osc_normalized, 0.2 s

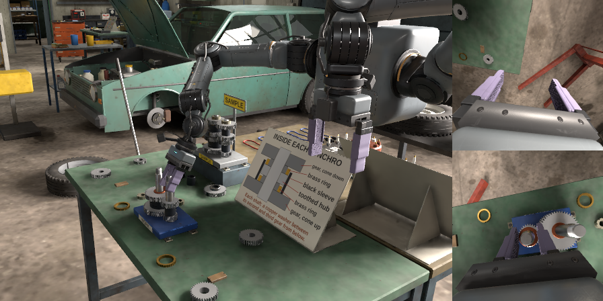R 535 -297 150, 50 -1 -87, -1 -100 0, 38. L 499 343 446, 0 0 -100, 0 100 0, 94. Base. Camera 1099 861 732, -53 -78 -34, -83 56 1

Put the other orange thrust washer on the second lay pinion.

[-0.004, -0.004, -0.136, 0.000, 0.000, 0.000, 0.40, 0.000, 0.000, 0.000, 0.000, 0.000, 0.000, -1.00, 0.000, 0.000, 0.000]
